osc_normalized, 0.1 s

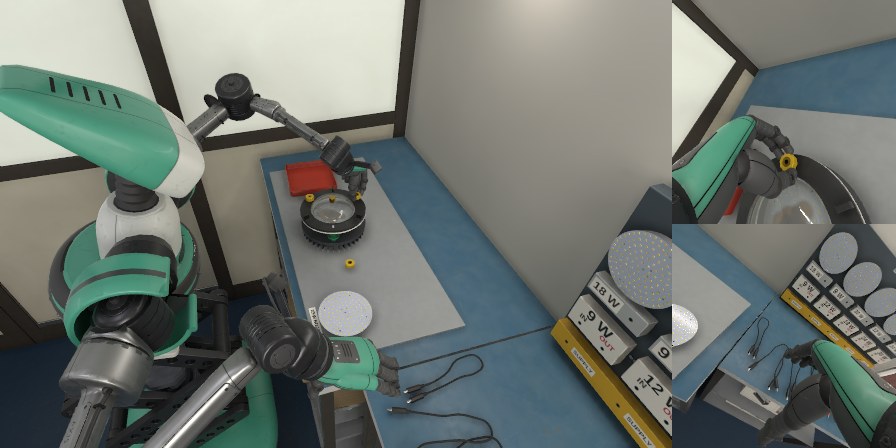R 387 -391 1017, 0 0 -100, 100 0 0, 96, tips 15 -12 123, 21 106 124, 4 106 125, -13 107 122, -28 104 102. L 589 197 907, 0 0 -100, -67 -74 0, 18, tips 16 -32 124, 24 -64 126, 6 -65 125, -10 -42 56, -22 -41 51. Base. Camera 296 -664 1605, 19 72 -67, 96 -27 -1

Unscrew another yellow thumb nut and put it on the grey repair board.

[0.000, 0.000, 0.000, 0.000, 0.000, 0.000, -1.00, 0.000, 0.000, 0.000, 0.000, 0.000, 0.000, 0.000, 0.000, 0.000, 0.000, 0.000, 0.000, 0.000, 0.000, 0.000, 0.006, -0.001, 0.000, 0.009, -0.006, 0.350, 0.94, 0.000, 0.000, 0.000, 0.000, 0.000, 0.000, 0.000, 0.000, 0.000, 0.000, 0.000, 0.000, 0.000, 0.000, 0.000, 0.000, 0.000, 0.001]
